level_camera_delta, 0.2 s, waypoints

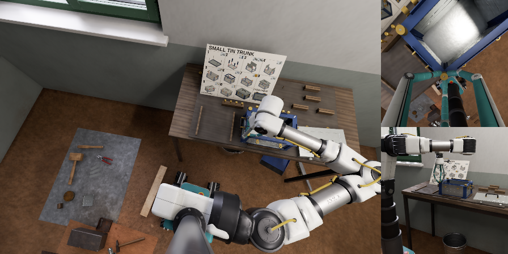R 293 916 316, 0 100 0, 14 0 -99, 15, tips 0 -15 199, 11 7 199, -11 8 199. Base. Camera 1052, 0 93 36, 100 1 0

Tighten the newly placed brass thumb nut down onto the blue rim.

R499500501500570500485t500509497i489493495m512491495 B500500500
